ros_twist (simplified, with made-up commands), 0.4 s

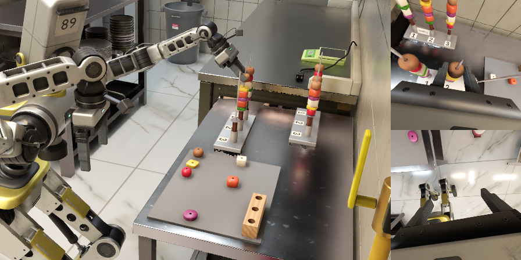R 279 -292 276, 0 0 -100, 0 -100 0, 110. L 594 404 233, 70 -11 -70, -16 -99 0, 35. Base. Camera 603 -1158 812, -10 88 -46, 99 14 5

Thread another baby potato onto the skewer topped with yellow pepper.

right_twist: {linear: {x: 0.000, y: 0.000, z: 0.000}, angular: {x: 0.00, y: 0.00, z: 0.00}}
right_gripper: {position: 0.110}
left_twist: {linear: {x: -0.001, y: 0.000, z: -0.053}, angular: {x: 0.00, y: 0.00, z: 0.00}}
left_gripper: {position: 0.029}
cmd_vel: {linear: {x: 0.000, y: 0.000}, angular: {z: 0.000}}
